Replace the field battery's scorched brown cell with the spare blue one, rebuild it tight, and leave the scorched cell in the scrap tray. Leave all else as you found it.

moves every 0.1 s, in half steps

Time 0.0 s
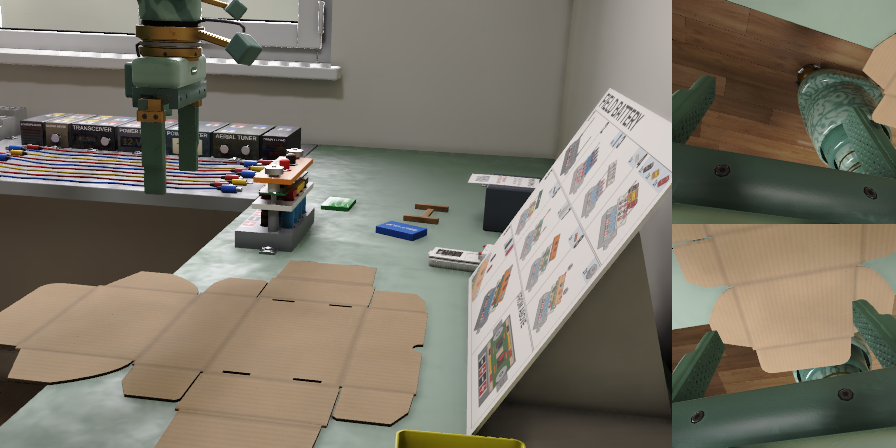C515 R457546456499600500492500400110e435485388 L443539534499600501492501400110e381473571

L499498499
B501503503
R499498499 B505510511
B509520522
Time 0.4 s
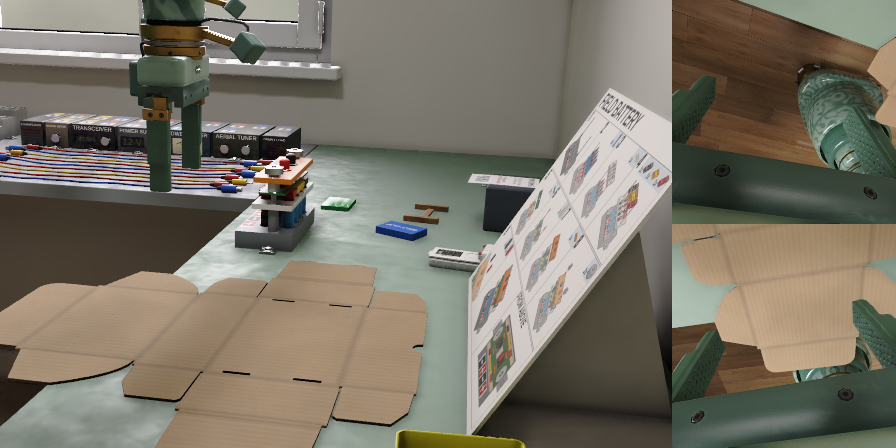C515 R458546461499600501494501400110e437485391 L442538539500600501494501400110e381473573

L502504507 B513530532
B516538540
B518544547
B520548552
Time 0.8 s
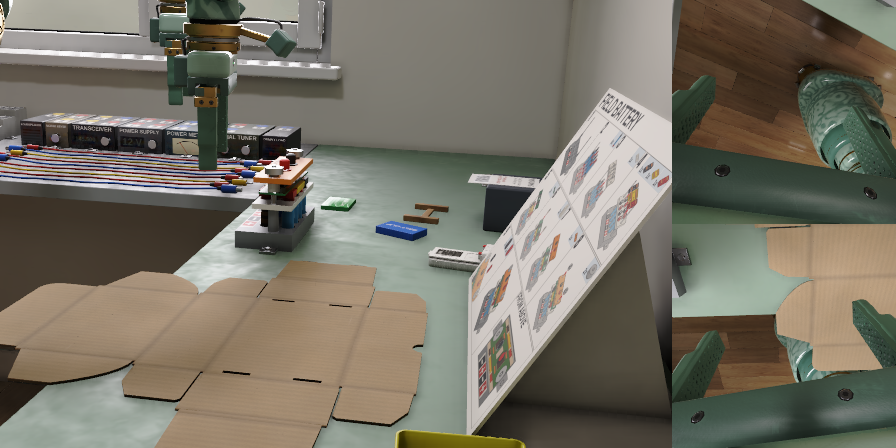C515 R463546493499600500507500400110e450485418 L437539568499600501507501400110e373473593

B521550554
B521550554
L499498499 B519548551
B518543547
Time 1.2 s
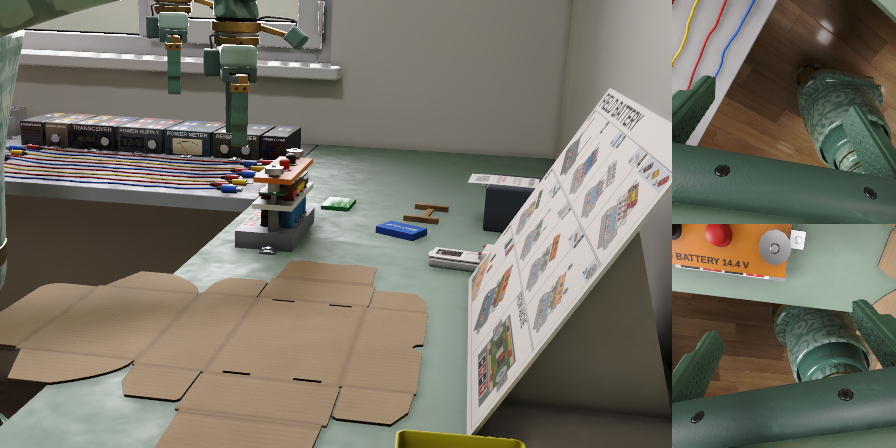C515 R464546529499600500521500402110e463485457 L428539600499600500521500402110e358473617

B515537540
B512529531
B509519521
R498498496 B505509511
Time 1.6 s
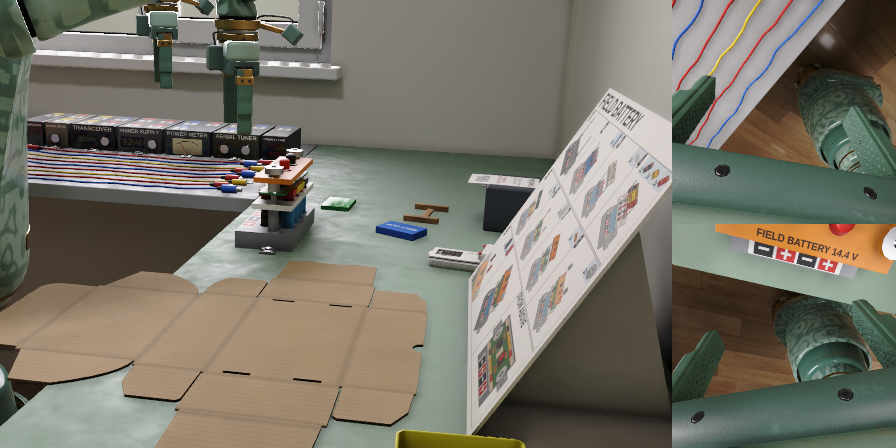C515 R461546554499600499530500405110e467485482 L418539621499600500531500405110e348473631

hold
hold
hold
hold
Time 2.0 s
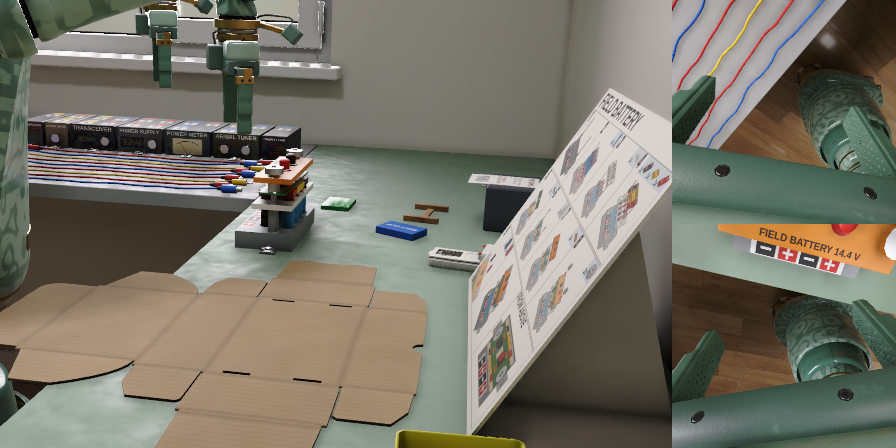C515 R461546555499600500531500405110e467485483 L418539621499600500531501405110e347473631

hold
hold
R500484497
R499470492500500500460
